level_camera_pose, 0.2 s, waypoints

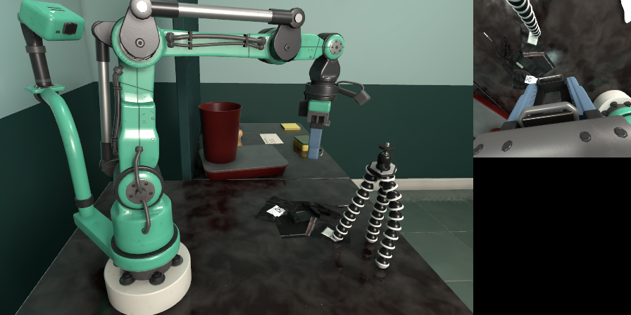R 150 197 521, -1 100 0, -30 0 -95, 37. Camera 416, 1 39 92, 100 -2 0
R537549380499600500470500405037

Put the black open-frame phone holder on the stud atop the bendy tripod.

R547542375500600500482500402027
